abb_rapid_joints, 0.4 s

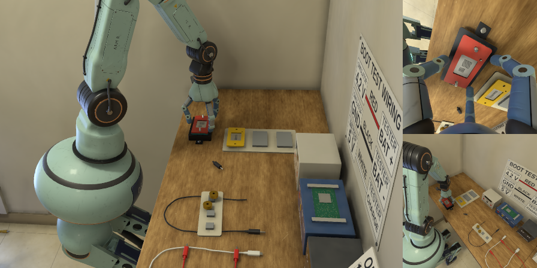R joints -31 3 136 -10 32 46, 248 164 41, 0 1 -100, 99 -12 0, 86, tips 0 -51 147, 44 25 146, -44 26 147. Torso joints 165. Camera 324 -1143 811, -6 85 -53, 100 4 -4
MoveAbsJ [-31.4,2.8,136.3,-10.3,31.8,46.4], vmax, fine, tool0;
g_MoveTo 86.0;
Set_thumb [0.0,-51.1,146.5];
Set_index [43.8,25.1,146.5];
Set_middle [-44.5,25.8,147.0];
Set_torso [164.9];

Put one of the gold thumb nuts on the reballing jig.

MoveAbsJ [-31.8,0.1,135.3,-9.4,35.6,45.7], vmax, fine, tool0;
g_MoveTo 86.1;
Set_thumb [0.0,-51.6,147.2];
Set_index [44.2,24.8,146.2];
Set_middle [-44.4,25.6,147.0];
